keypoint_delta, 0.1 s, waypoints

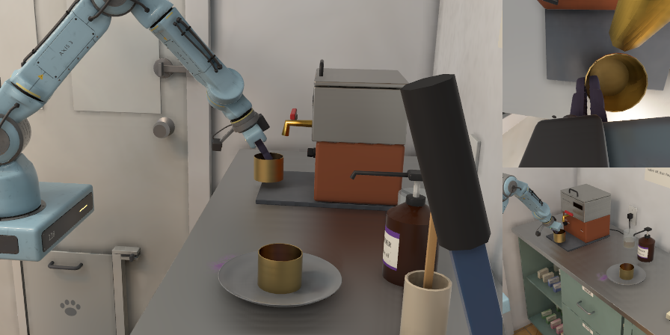R 43 379 1430, 53 85 7, 14 0 -99, 5. Camera 456, 0 28 96, 100 -1 0

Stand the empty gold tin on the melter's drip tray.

R521508502501501495500501505
